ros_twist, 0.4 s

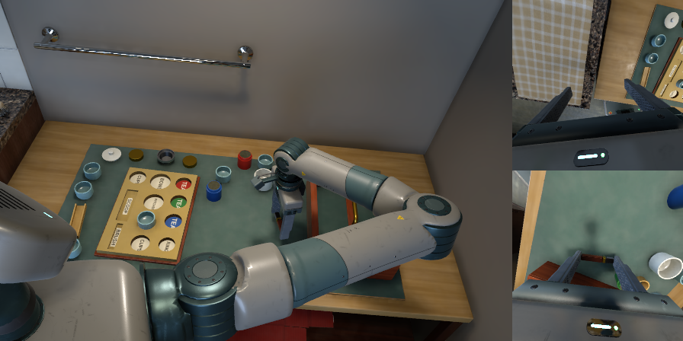R 415 -510 56, 0 0 -100, 100 -4 0, 79. L 648 273 281, 0 0 -100, 0 -100 0, 128. Base. Camera -227 -185 1015, 64 -24 -73, -27 -96 8

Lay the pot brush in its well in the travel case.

right_twist: {linear: {x: 0.042, y: 0.258, z: 0.041}, angular: {x: 0.01, y: 0.01, z: 1.65}}
right_gripper: {position: 0.069}
left_twist: {linear: {x: 0.000, y: 0.001, z: 0.000}, angular: {x: 0.00, y: 0.00, z: 0.00}}
left_gripper: {position: 0.128}
cmd_vel: {linear: {x: 0.000, y: 0.000}, angular: {z: 0.000}}
